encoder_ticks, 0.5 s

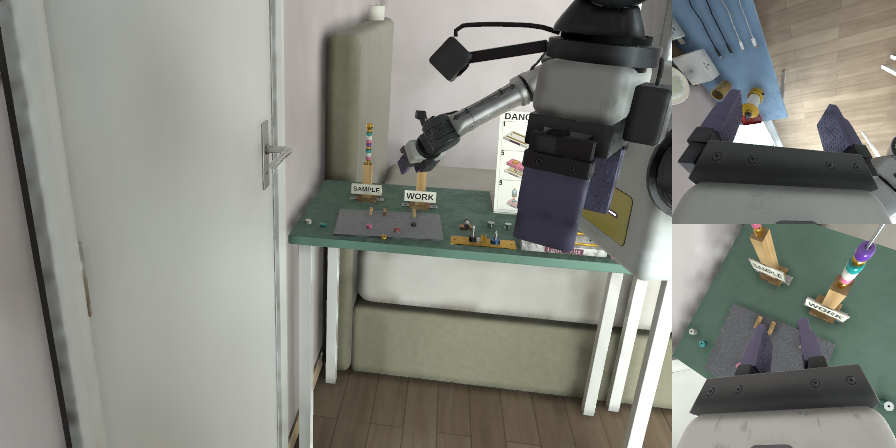R joints 75 119 -106 118 24 -57 -78, 213 -728 154, 26 -71 -66, -94 -35 0, 34. L joints 10 116 11 118 -58 93 -10, 342 432 451, 6 0 -100, -63 -78 -4, 94. Torso joints 540. Camera 544 833 598, -8 -93 -36, -100 8 2
2901,3404,838,3395,2322,1400,1158,34,2165,3372,2174,3386,1384,3109,1937,94,540

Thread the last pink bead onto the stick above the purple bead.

2919,3238,770,3372,2282,1385,1215,34,2167,3370,2173,3388,1382,3108,1938,94,542
